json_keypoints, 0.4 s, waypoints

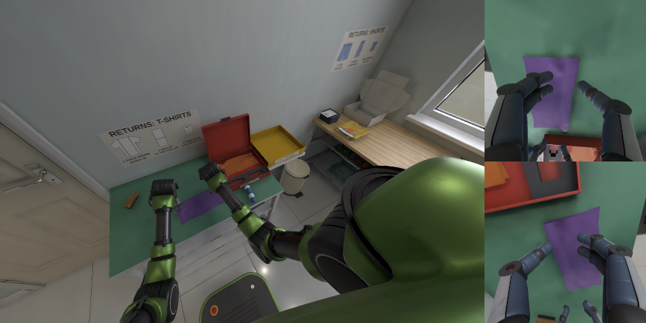R 607 -94 858, 0 0 -100, -100 5 0, 36, tips 0 -27 145, 12 26 147, -12 26 147. L 604 98 859, 0 0 -100, 100 8 0, 36, tips 0 27 146, 12 -26 146, -12 -26 147. Base. Camera 105 -34 1615, 59 -29 -75, -43 -90 0
{"right": {"points": [606.7, -94.7, 977.9, 634.8, -95.7, 857.9, 578.9, -92.9, 857.9], "thumb": [0.0, -27.0, 145.4], "index": [11.5, 26.2, 147.0], "middle": [-11.5, 25.9, 146.7]}, "left": {"points": [604.8, 97.4, 978.6, 632.4, 100.3, 858.5, 576.5, 95.7, 858.6], "thumb": [0.0, 27.2, 145.6], "index": [11.5, -26.2, 146.3], "middle": [-11.5, -25.7, 146.7]}, "base": [0.0, 0.0, 0.000]}

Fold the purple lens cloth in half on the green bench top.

{"right": {"points": [634.3, -93.8, 948.5, 657.5, -94.5, 828.5, 611.3, -92.2, 828.5], "thumb": [0.0, -22.8, 144.5], "index": [11.5, 22.2, 146.0], "middle": [-11.5, 22.9, 145.6]}, "left": {"points": [621.8, 98.3, 948.7, 644.6, 100.8, 828.7, 598.5, 97.1, 828.8], "thumb": [0.0, 22.1, 144.6], "index": [11.5, -22.7, 146.3], "middle": [-11.5, -22.2, 145.8]}, "base": [0.1, -0.2, 0.000]}
